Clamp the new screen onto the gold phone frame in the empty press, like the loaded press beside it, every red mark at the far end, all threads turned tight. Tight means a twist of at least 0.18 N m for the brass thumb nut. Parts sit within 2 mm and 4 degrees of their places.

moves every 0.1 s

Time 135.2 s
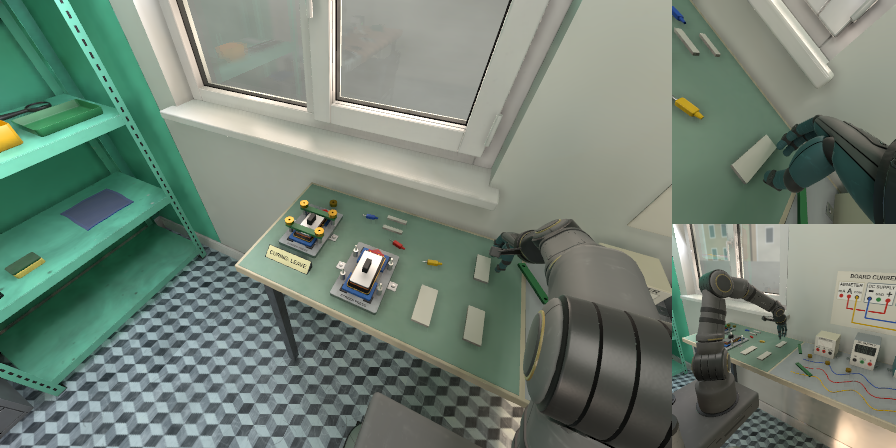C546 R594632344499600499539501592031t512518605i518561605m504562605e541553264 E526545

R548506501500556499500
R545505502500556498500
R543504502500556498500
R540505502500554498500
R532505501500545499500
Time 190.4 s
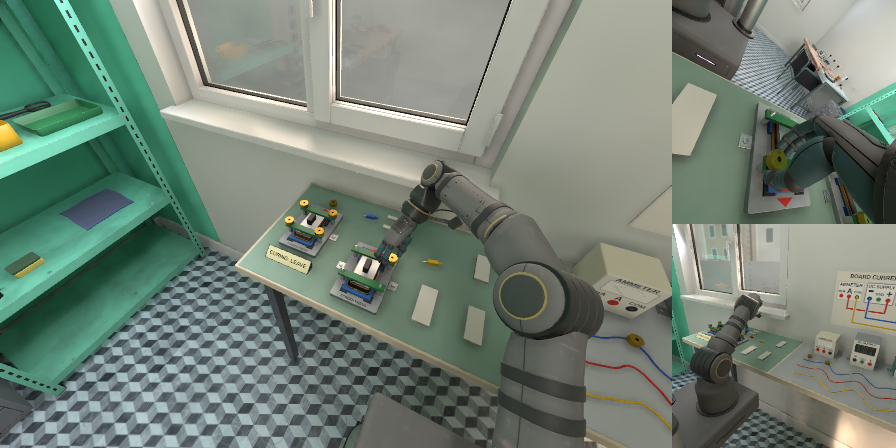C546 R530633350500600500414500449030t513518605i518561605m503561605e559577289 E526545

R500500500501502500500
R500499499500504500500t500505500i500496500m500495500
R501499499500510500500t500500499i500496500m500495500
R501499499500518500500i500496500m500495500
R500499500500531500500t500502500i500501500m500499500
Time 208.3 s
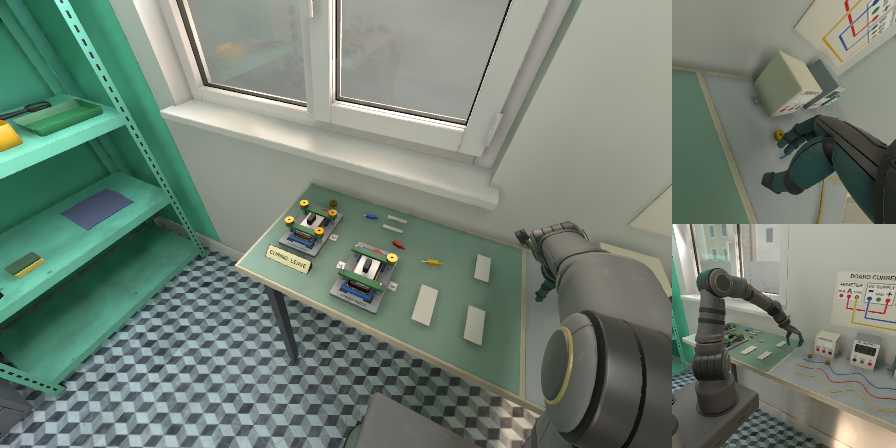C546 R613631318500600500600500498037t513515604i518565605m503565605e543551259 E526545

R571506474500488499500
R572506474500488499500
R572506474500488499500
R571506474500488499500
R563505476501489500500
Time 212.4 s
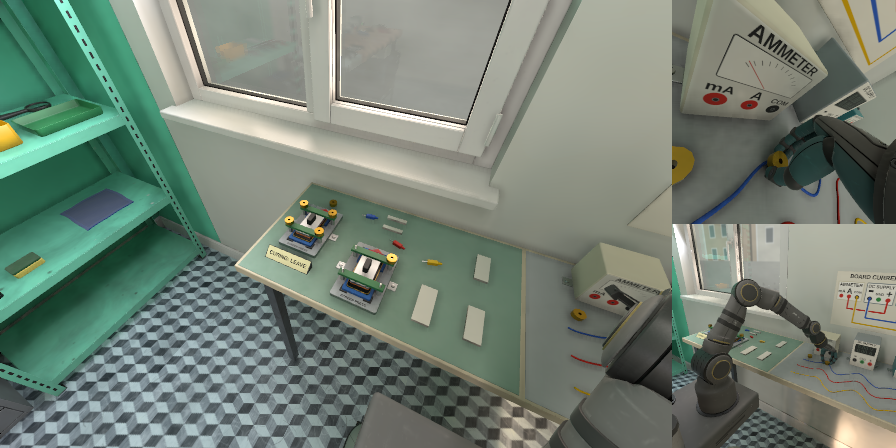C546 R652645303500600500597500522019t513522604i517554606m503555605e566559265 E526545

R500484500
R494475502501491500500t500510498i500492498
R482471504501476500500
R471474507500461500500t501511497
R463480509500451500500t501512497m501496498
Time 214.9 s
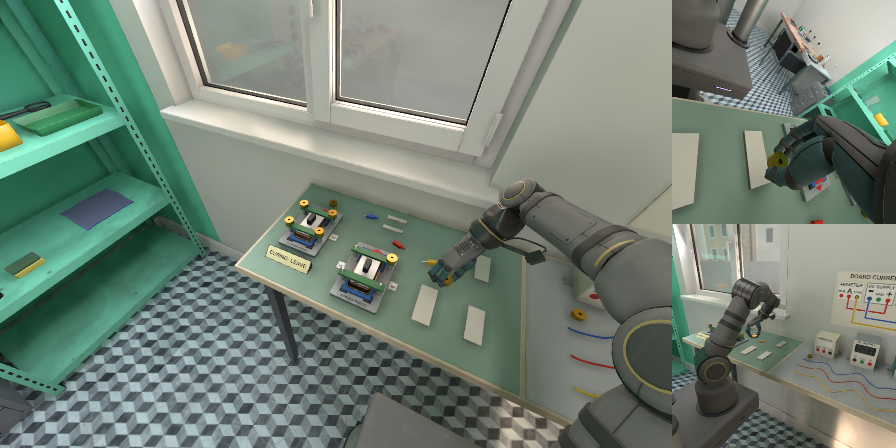C546 R552626329500600500405500469019t513522605i518553606m504554605e568560265 E526545

R428495517500473500500
R428496517500476500500
R429498518501480501500
R429499518500483501500
R430500517500488501500
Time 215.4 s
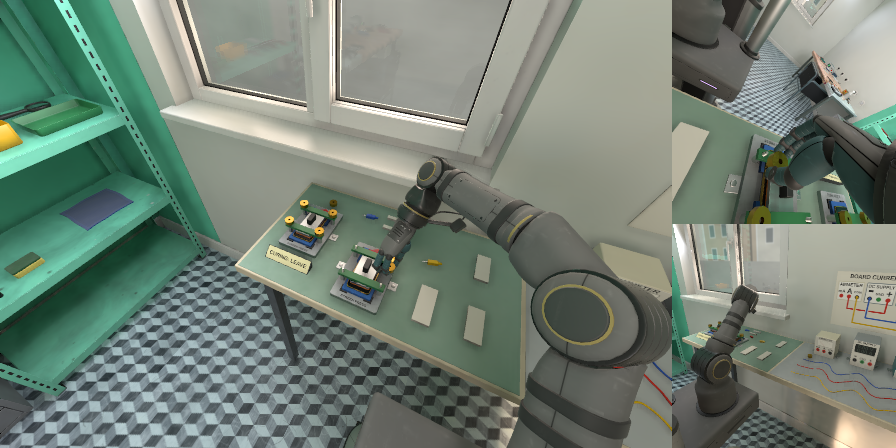C546 R522624337500600500421500439019t513522605i518553606m504554605e560567280 E526545

R430502516500491500500t502514496
R441507514501495500500
R459514510
R478516505
R492512502
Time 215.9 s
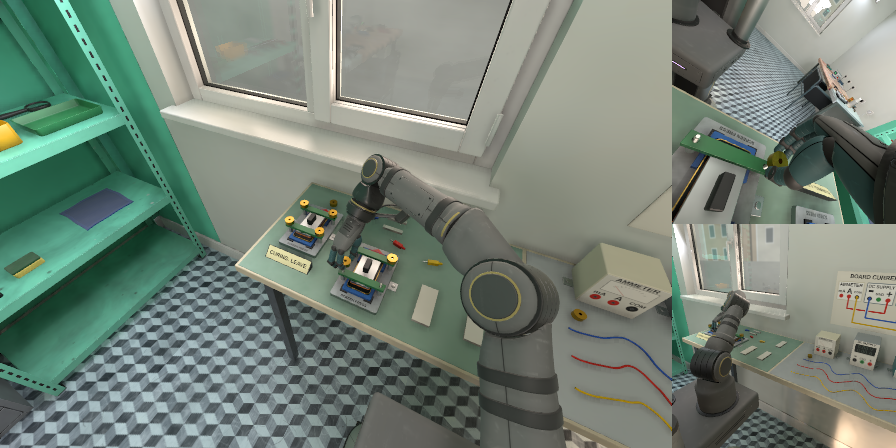C546 R500628343500600500426500433019t513522604i518553606m504554605e548577291 E526545

R498505500
R500501500
hold
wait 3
R502498499
hold
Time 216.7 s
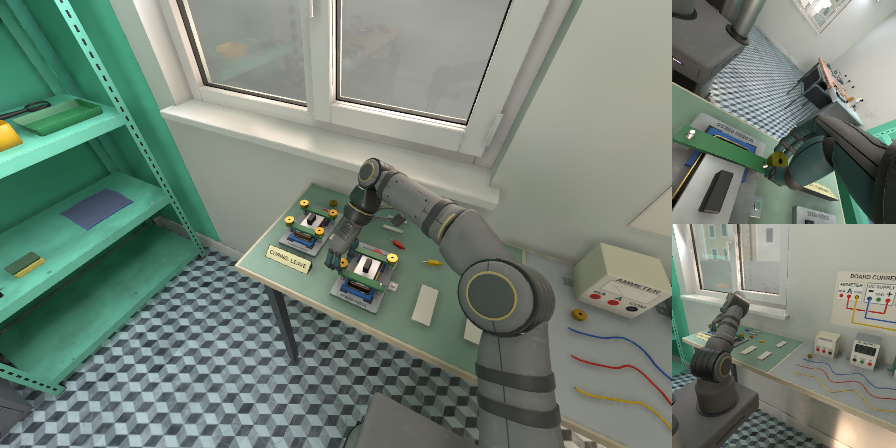C546 R499629343500600500426500433019t513522604i518553606m504554605e548577291 E526545

hold
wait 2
R502501499
R503503498
R503504498
R502504499
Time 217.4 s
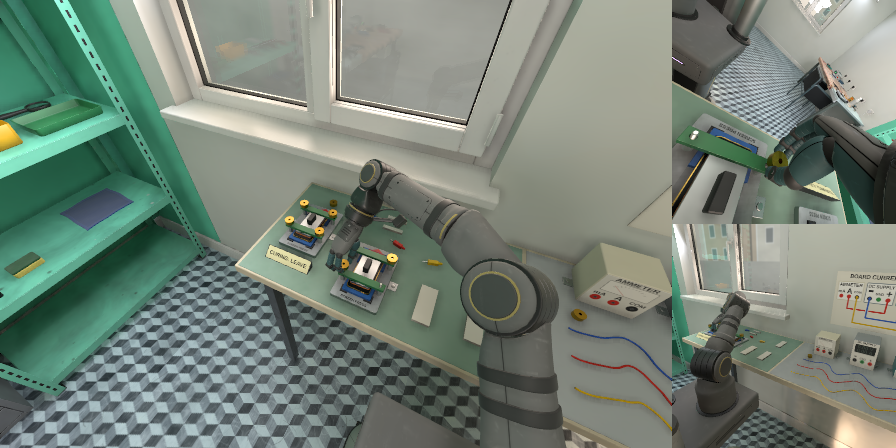C546 R500630342500600500426500433019t513522604i518553606m504554605e549577291 E526545

R501504499
R501504500
R501503499
hold
hold
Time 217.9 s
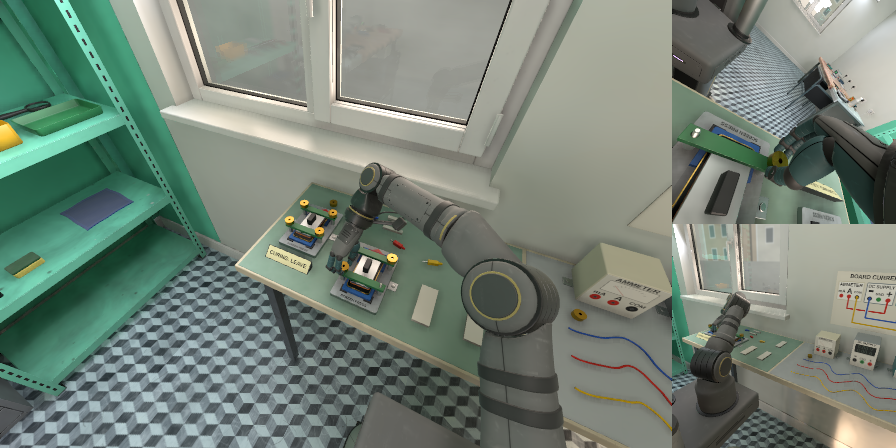C546 R500632342500600500426500433018t513522604i518553606m504554605e549577291 E526545

R501499500
hold
hold
R501501500t501514496
R500502500t501515496
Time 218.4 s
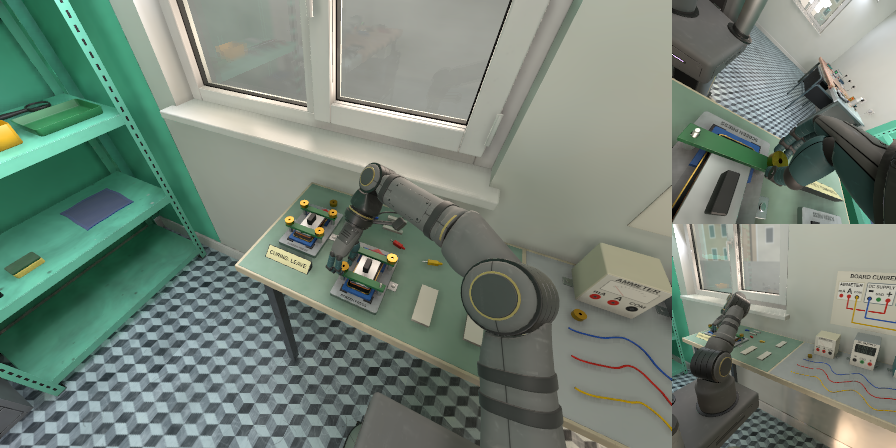C546 R500632342500600500426500433018t513522604i518553606m504554605e549577291 E526545

R500503500m500495498
R500503500500501500500
R500502500500507500500
R501501500500516500500
R500500500500531500500
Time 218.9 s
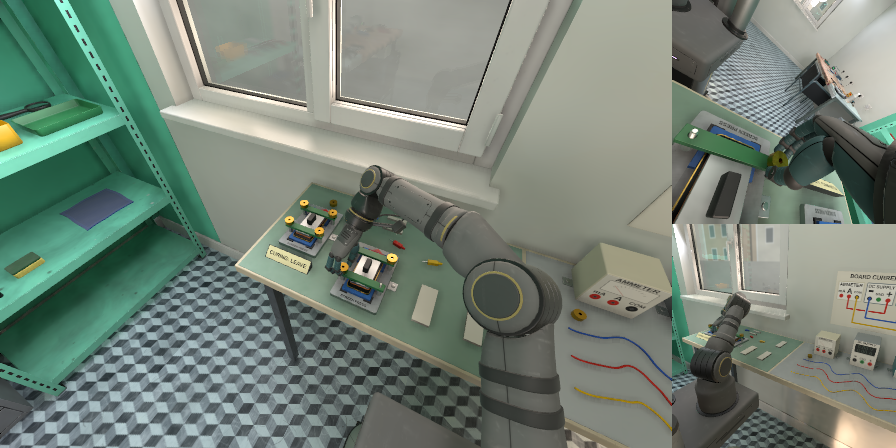C546 R500633342500600500422500438018t513522604i518553606m504554605e550576290 E526545

R500500500500544500500
R499500500500557500500e511458459
R499500500500566501500
R499500501500572501500
R500501501500573500500
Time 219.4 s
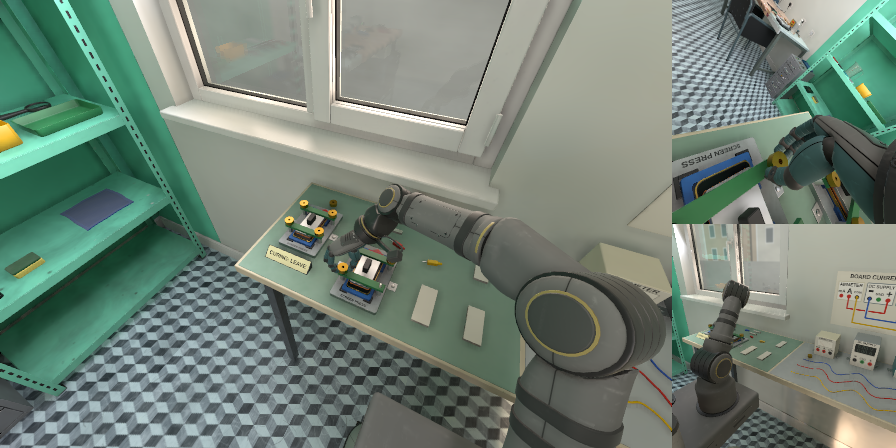C546 R499633342500600500401500511019t513522605i518553605m504554605e553560274 E526545

R500501501500569500500
R501501501501564500500
R501501501501558500500
R501500501501551500500
R500500501501546501500
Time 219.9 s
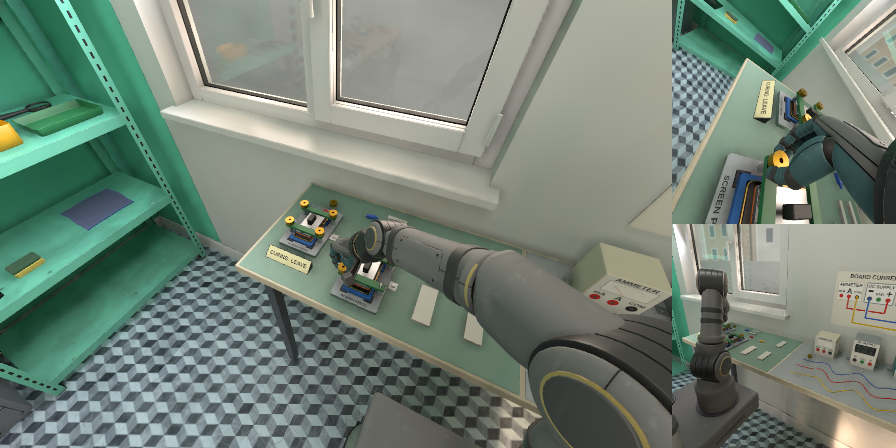C546 R499633343501600499448501585018t512523604i518553606m503554605e541551257 E526545

R500501501500544500500
R501501501500546500500e475501493
R501500502500550499500
R501500502501555499500
R502500502501563498500
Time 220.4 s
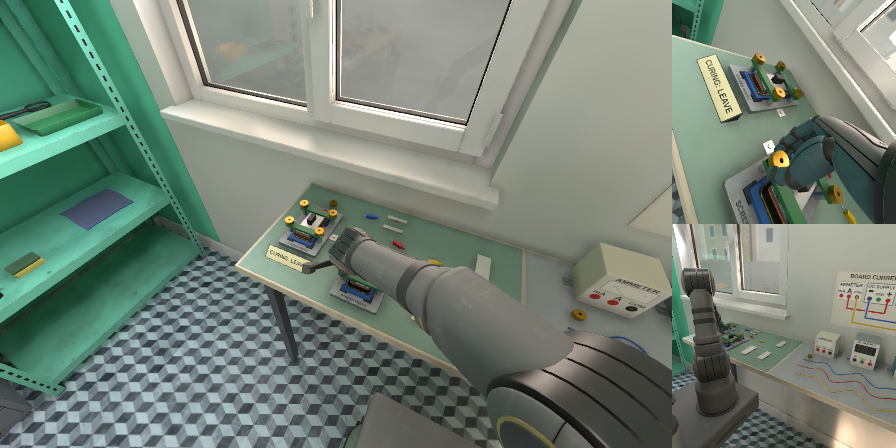C546 R499633343499600498513502599018t512523604i518554606m503555605e531551255 E526545

R502500502501569498500
R502500502501573498500
R502500501500575498500
R503500501500575498500
R502501500499575498500
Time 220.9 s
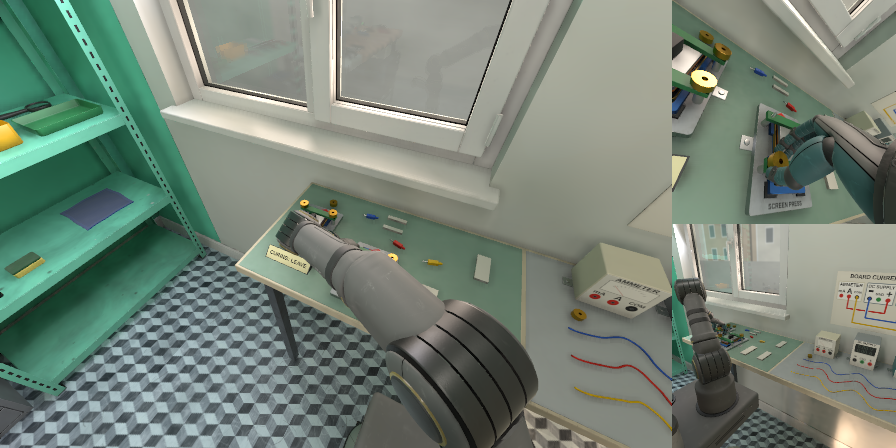C546 R500633344499600500591501541018t512522604i518553605m503554605e516561267 E526545

R502501499499575499500
R502501499499567499500t504515496
R501501499499546499500
hold
hold
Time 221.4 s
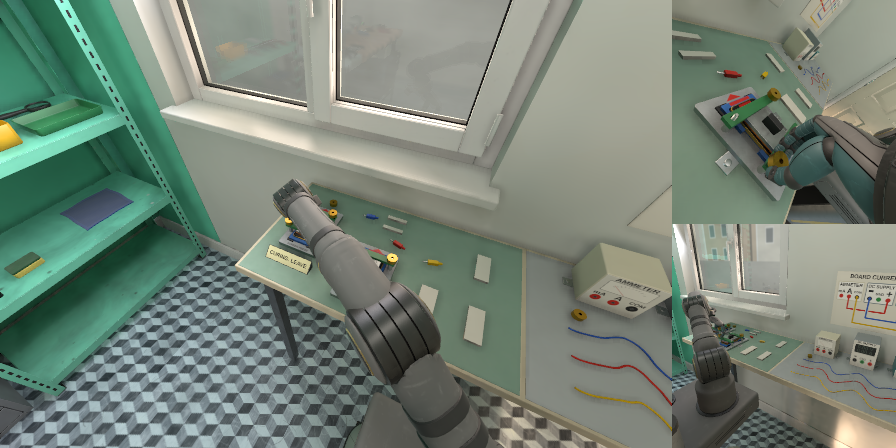C546 R500633343500600501592500461018t513522605i518553605m503554605e510577281 E526545

hold
hold
R500500499499497500500t502510497i500494498m500497499
R499499498499492500500t500502500i500498500m500499500
R499499498499481500500t500499500i500501500m500501500
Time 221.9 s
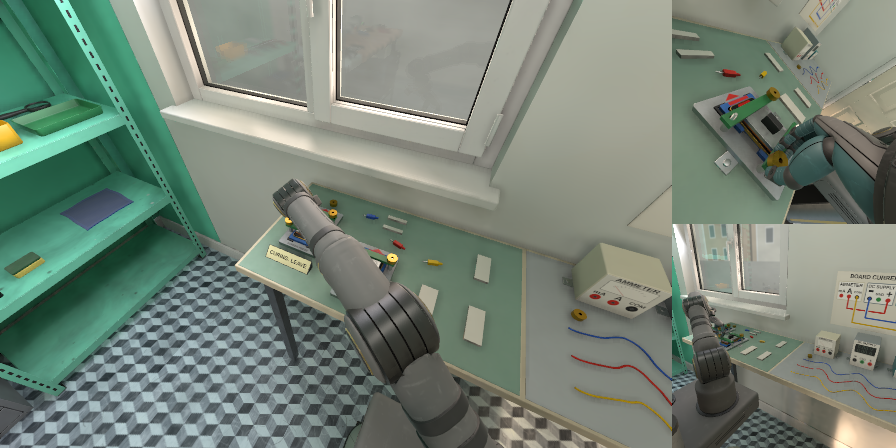C546 R500633343500600500593500464020t514522605i518554606m503555605e510577281 E526545

R499499499500468500500t500498500i500501500m500502500
R499499499500450500500t499498500i500502500m500502500
R500499500500436500500t499497500m500503500
R500499500500427500500t499496500i499506499m500505500
R500500499500423500500t500498500m500504500
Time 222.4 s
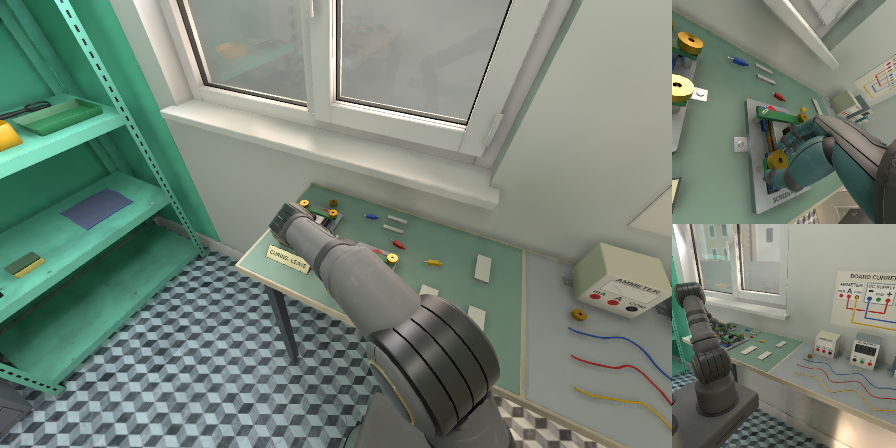C546 R500633343500600500592500540028t513518605i518559606m503559605e514563268 E526545

R501500499501423500500t500499500i500504500
R500500498501423500500i500501500
R501500498501427500500
R500500498500432500500
R501500499500440500500
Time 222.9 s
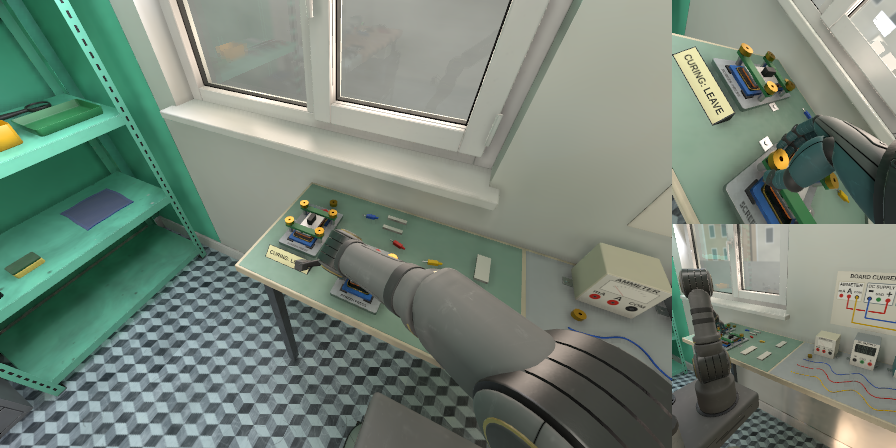C546 R499633343500600499510501599031t513518605i518561605m503561605e530551255 E526545

R501499500500448500500
R502499502501455501500
R502499502501458501500
R502499502501457501500
R501499502500453501500
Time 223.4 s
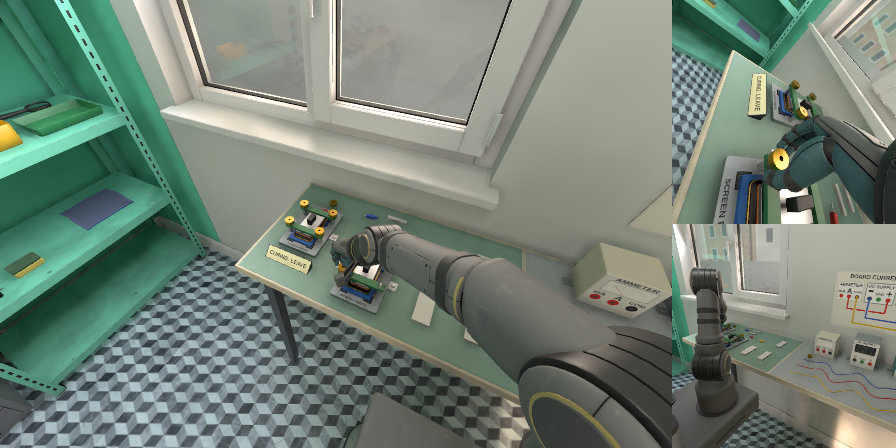C546 R499634343501600500448501585031t513518605i518561605m503561605e539550256 E526545

R500499501500449501500e526510528
R500498501500442501500
R500498501500433501500
R501498501500426502500
R502499501500423501500
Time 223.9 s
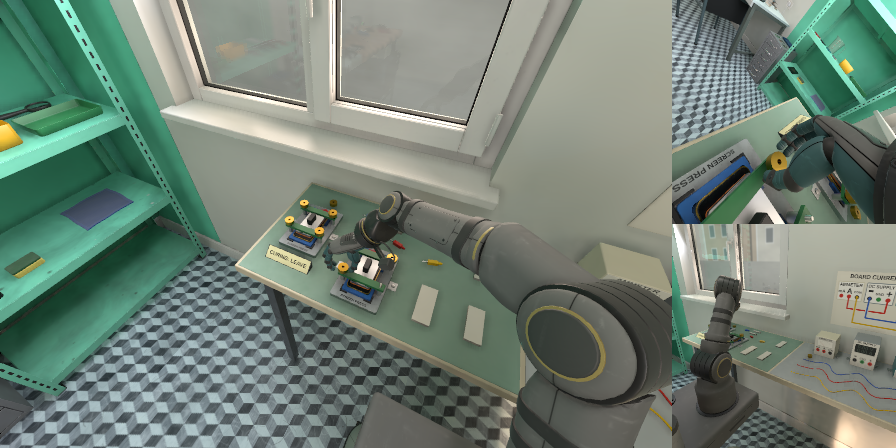C546 R499633343501600500401501512031t513518605i518561605m503561605e549558271 E526545

R503500500500422501500
R503501500500423500500
R503501500499440500500
R503501500499465500500
hold
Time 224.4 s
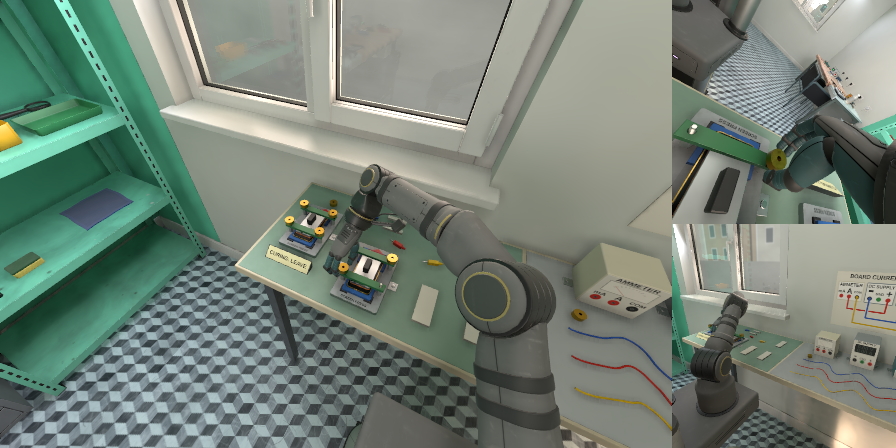C546 R500633343500600500425500434031t513518605i518561605m503561605e547576290 E526545

hold
hold
hold
R500499499t500505500i500496500m500496500
R500499499500501500500t500506500i500495500m500495500
R500499499500502500500t500506500i500495500m500495500
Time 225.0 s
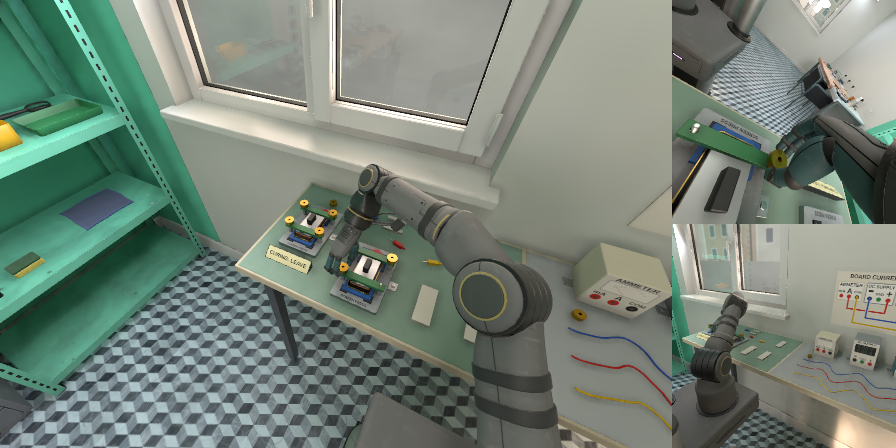C546 R499633343500600500426500433023t513521605i518557605m503557605e546577291 E526545

R501499500500504500500t500505500i500495500m500494500
R501499500500510500500t500500499i500495500m500495500
R501499500500518500500i500500499m500494500
R501500500501531500500t500507498i500497499m500499499
R501499500501543500500t501514497i499493498m500498498
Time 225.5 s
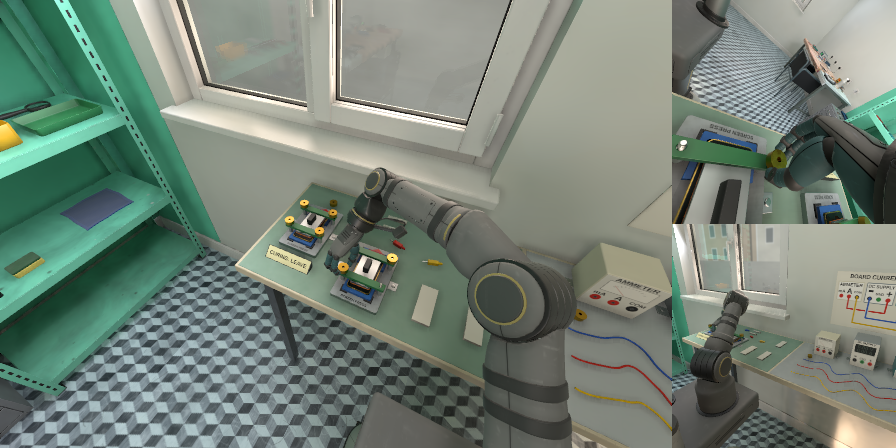C546 R499633343500600500412500452020t512522604i518556605m503553606e549573288 E526545

R501499499500557500500t502520495i499489497m501496497
R500499499500566500500t503517496
R500499499500572501500t503514497i500492498m500496499
R500499499500572501500t503516496i500491498
R501500499500568501500t504518494i500490497m500495498
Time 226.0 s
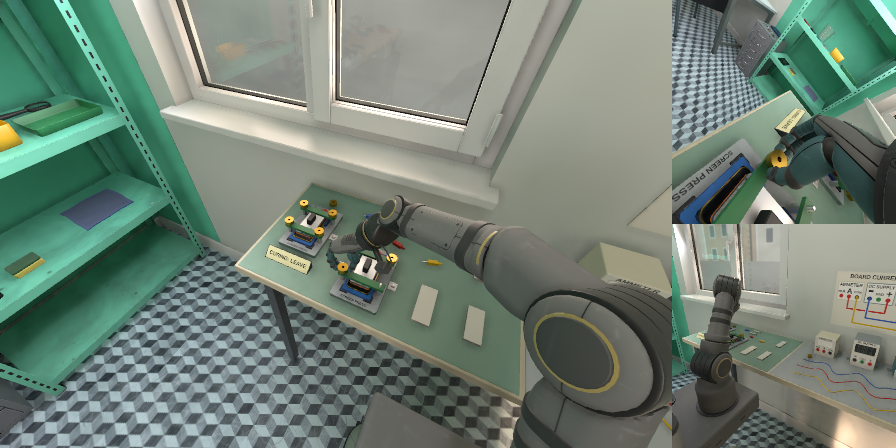C546 R499633343500600500410501544018t511523605i518555605m503553605e549556269 E526545

R501500499500562500500t505520494i499489497
R500500499500556500500i499489496
R499499499501550500500t505518494i499488496
R499499499501545500500i499487496
R498499499501543500500e475498486
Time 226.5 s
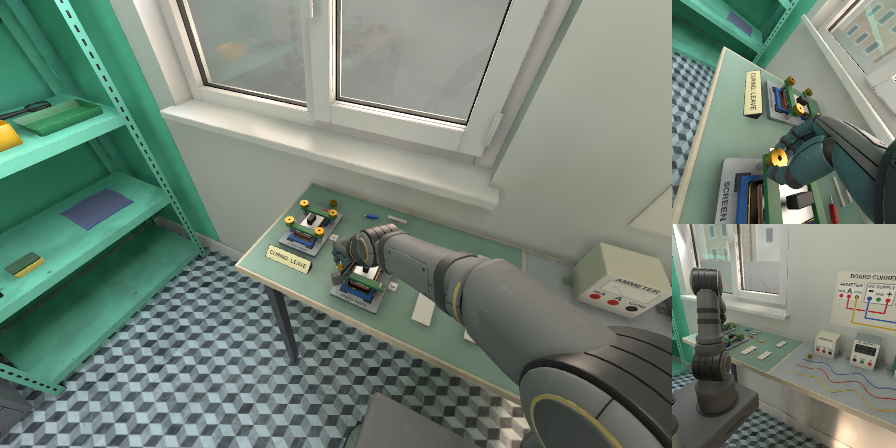C546 R500633343500600499465501594018t511524604i519556605m503554605e539550256 E526545

R498500499500545500500
R498499500501548500500
R499499501501552499500
R499499501501559498500t506517495m500493498
R499499502501567498500e460517519
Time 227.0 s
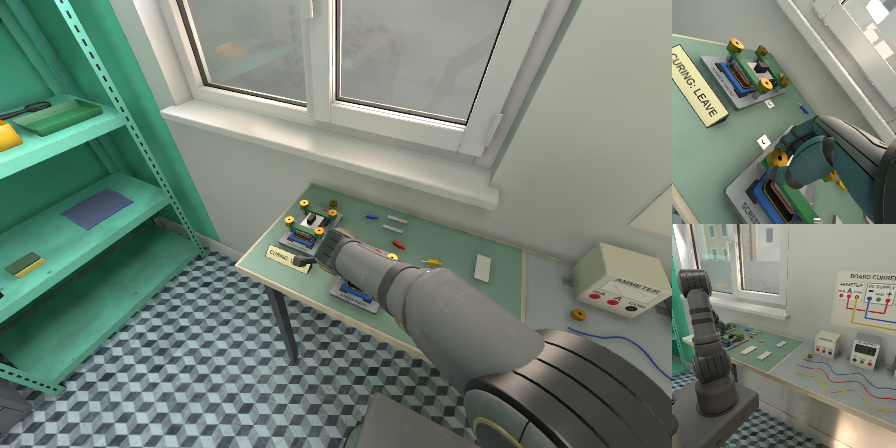C546 R499633343499600499536501593018t511524604i519556606m503554605e529552255 E526545

R500499502501572498500
R499499501501574499500
R500499501500574499500
R499500501500574499500t507519494m501496498
R500500501499574499500
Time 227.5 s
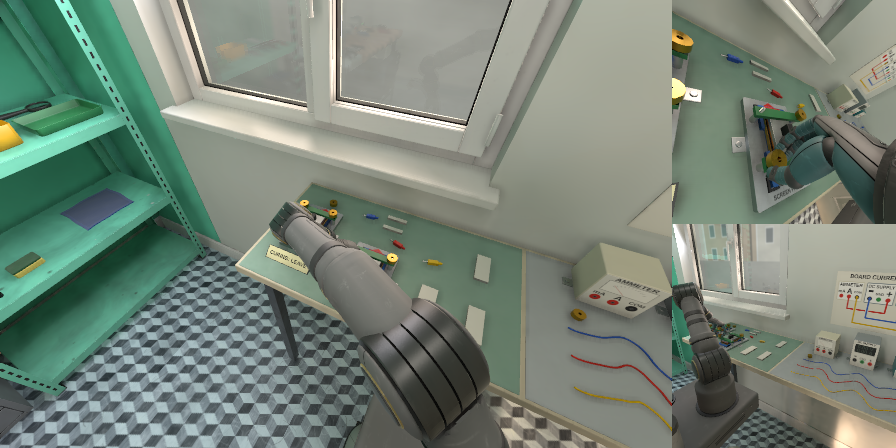C546 R500633343499600501599501514018t512523605i518555605m503553605e513564268 E526545

R500500500499570499500
R500500500499551499500
hold
hold
hold
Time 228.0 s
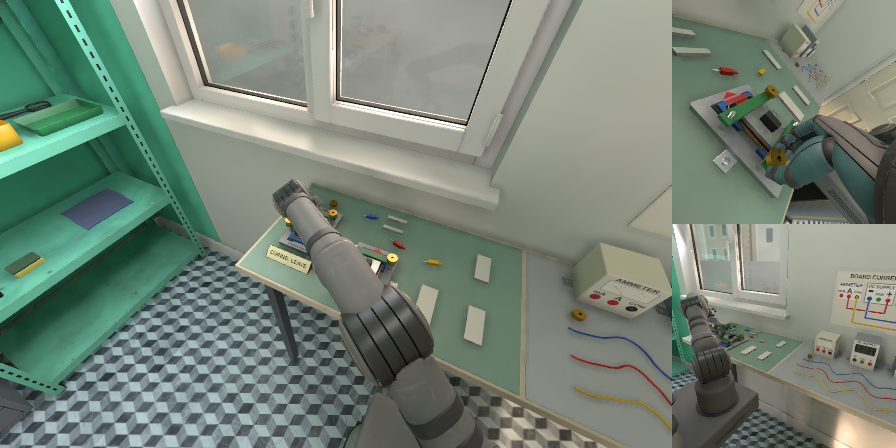C546 R499634343500600500592500460018t513524605i518555606m503553605e509578281 E526545

hold
R501499501500497500500t504514496i499490497m500496499
R501499501500492500500t501505499i499497499m500499499
R501499501500481500500t500499500i500501500m500501500
R501499501500468499500t500499500i500501500m500501500
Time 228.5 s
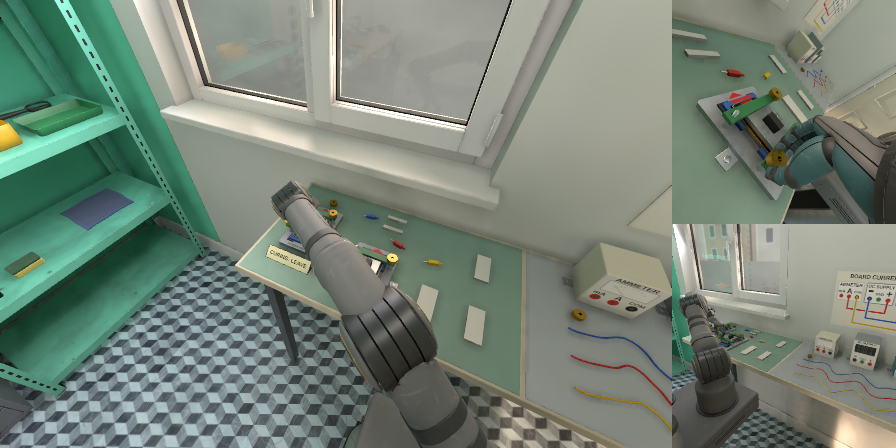C546 R500633343499600501596501471021t512522605i518557606m503554605e509576279 E526545

R501499501500450499500t500498500i501501500m500502500
R500499500500436499500t500498500i500502500m500502500
R500499499500427500500t500495500i500505500m500506500
R500499498500423500500i500504500
R500500499500422500500i500502500m501504500
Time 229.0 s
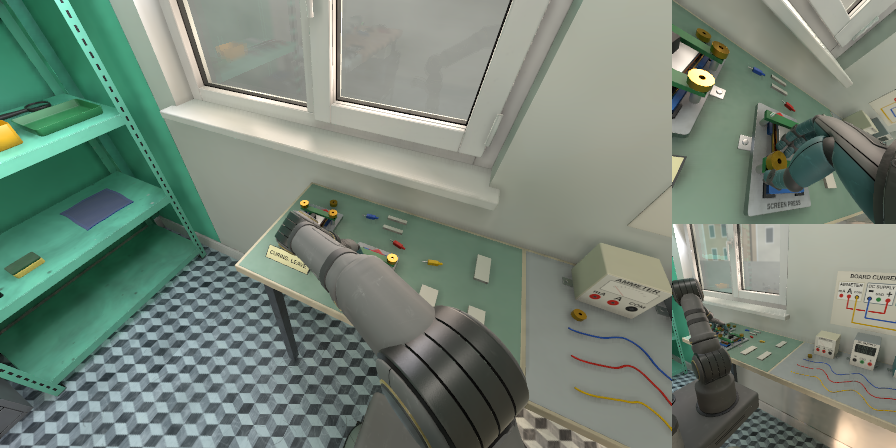C546 R500633343500600500581500559031t513517605i518561606m503560605e516560264 E526545

R499500498500423500500t500499500
R499500498500427500500t500501500i499500500
R500500498500432500500
R501500499501439500500
R502499501501448501500e527496499
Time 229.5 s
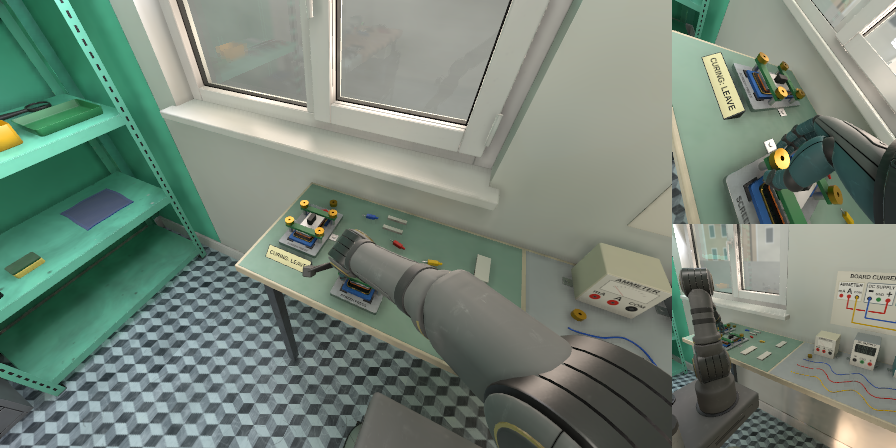C546 R499634342501600499494501600031t513518605i518561606m504561605e532551254 E526545

R502499502501455501500
R502499502501458501500
R501499502500457501500
R501498502500453501500
R500498502500449501500
